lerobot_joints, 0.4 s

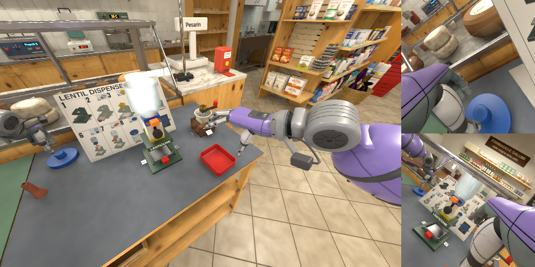R joints 69 57 -37 133 -112 48 -169, 458 -67 232, 28 38 -88, 53 70 47, 96, tips 15 -12 123, 21 106 124, 4 106 125, -13 107 122. L joints 94 68 -71 55 62 -52 39, 563 625 88, 0 0 -100, -73 -68 1, 48, tips 15 -15 124, 23 -78 125, 6 -79 126, -10 -40 66. Torso joints 409. Base. Head 0 41. Camera 178 0 497, 75 0 -66, 0 -100 0
{"right_j1.pos": 69.4, "right_j2.pos": 57.5, "right_j3.pos": -36.9, "right_j4.pos": 133.2, "right_j5.pos": -112.3, "right_j6.pos": 48.3, "right_j7.pos": -169.1, "right_grip.pos": 100, "right_thumb_x.pos": 15.0, "right_thumb_y.pos": -12.1, "right_thumb_z.pos": 123.0, "right_index_x.pos": 21.1, "right_index_y.pos": 105.7, "right_index_z.pos": 124.2, "right_middle_x.pos": 4.0, "right_middle_y.pos": 106.4, "right_middle_z.pos": 125.3, "right_ring_x.pos": -12.5, "right_ring_y.pos": 106.7, "right_ring_z.pos": 121.6, "left_j1.pos": 94.4, "left_j2.pos": 67.6, "left_j3.pos": -70.6, "left_j4.pos": 55.3, "left_j5.pos": 62.2, "left_j6.pos": -52.1, "left_j7.pos": 38.5, "left_grip.pos": 50, "left_thumb_x.pos": 15.0, "left_thumb_y.pos": -15.4, "left_thumb_z.pos": 124.5, "left_index_x.pos": 23.4, "left_index_y.pos": -78.2, "left_index_z.pos": 125.4, "left_middle_x.pos": 6.1, "left_middle_y.pos": -78.7, "left_middle_z.pos": 125.6, "left_ring_x.pos": -10.0, "left_ring_y.pos": -40.2, "left_ring_z.pos": 65.8, "t1.pos": 408.5, "forward.pos": 0.0, "left.pos": 0.0, "turn_left.pos": 0.0, "pan.pos": -0.1, "tilt.pos": 41.3}

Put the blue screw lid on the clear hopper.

{"right_j1.pos": 69.4, "right_j2.pos": 57.4, "right_j3.pos": -36.9, "right_j4.pos": 133.1, "right_j5.pos": -112.3, "right_j6.pos": 48.3, "right_j7.pos": -169.1, "right_grip.pos": 100, "right_thumb_x.pos": 14.9, "right_thumb_y.pos": -12.0, "right_thumb_z.pos": 123.1, "right_index_x.pos": 21.1, "right_index_y.pos": 105.6, "right_index_z.pos": 124.3, "right_middle_x.pos": 3.9, "right_middle_y.pos": 106.3, "right_middle_z.pos": 125.3, "right_ring_x.pos": -12.6, "right_ring_y.pos": 106.7, "right_ring_z.pos": 121.6, "left_j1.pos": 93.0, "left_j2.pos": 66.5, "left_j3.pos": -70.7, "left_j4.pos": 53.7, "left_j5.pos": 62.0, "left_j6.pos": -50.2, "left_j7.pos": 38.6, "left_grip.pos": 51, "left_thumb_x.pos": 15.0, "left_thumb_y.pos": -15.1, "left_thumb_z.pos": 124.5, "left_index_x.pos": 23.4, "left_index_y.pos": -78.3, "left_index_z.pos": 125.4, "left_middle_x.pos": 6.0, "left_middle_y.pos": -78.9, "left_middle_z.pos": 125.7, "left_ring_x.pos": -10.0, "left_ring_y.pos": -40.2, "left_ring_z.pos": 65.9, "t1.pos": 408.5, "forward.pos": 0.1, "left.pos": 0.0, "turn_left.pos": 0.0, "pan.pos": -0.1, "tilt.pos": 41.2}
